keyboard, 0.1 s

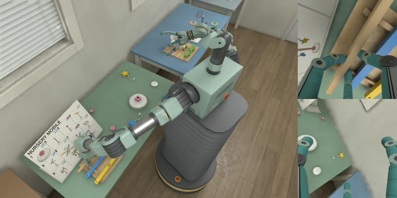R 120 848 1127, -89 45 2, -11 -25 96, 142, tips 0 -82 147, 71 41 147, -71 41 147. L -370 1247 501, -8 100 5, 89 4 46, 34, tips 0 32 147, 11 -6 145, -28 -14 147. Base. Camera 1298, 0 79 62, 100 0 0

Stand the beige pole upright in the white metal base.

L> d2 r15 w14 i1 l1 x15
